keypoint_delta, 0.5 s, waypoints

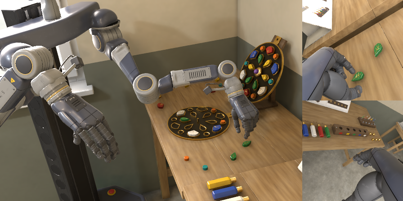R -186 439 632, 0 100 0, 85 0 -53, 96, tips 15 -12 123, 21 106 124, 4 106 125, -13 107 122, -28 104 102. L 251 705 1004, 0 100 1, -40 -1 92, 16, tips 15 -25 124, 15 -69 125, 6 -43 74, -10 -40 66, -21 -39 59. Base. Camera 752, -6 47 88, 99 12 0

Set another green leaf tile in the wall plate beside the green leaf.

R500500500 L514507485495501501504500495t500501500i500500500m500500500r500500500l500500500 B500500500
